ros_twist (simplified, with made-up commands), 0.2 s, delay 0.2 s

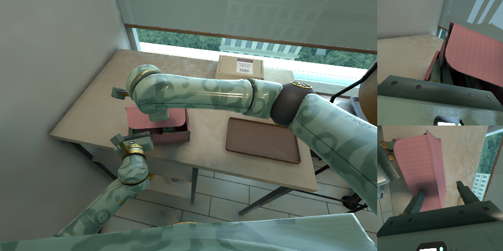R 476 61 191, 58 6 -81, 80 9 59, 79. L 477 163 95, 98 13 -11, 14 -99 6, 3. Base. Camera 113 -5 583, 57 -4 -82, -7 -100 0

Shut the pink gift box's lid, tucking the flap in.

right_twist: {linear: {x: 0.015, y: 0.002, z: -0.020}, angular: {x: -0.06, y: 0.14, z: 0.00}}
right_gripper: {position: 0.080}
left_twist: {linear: {x: 0.000, y: 0.000, z: 0.000}, angular: {x: 0.00, y: 0.00, z: 0.00}}
left_gripper: {position: 0.000}
cmd_vel: {linear: {x: 0.000, y: 0.000}, angular: {z: 0.00}}
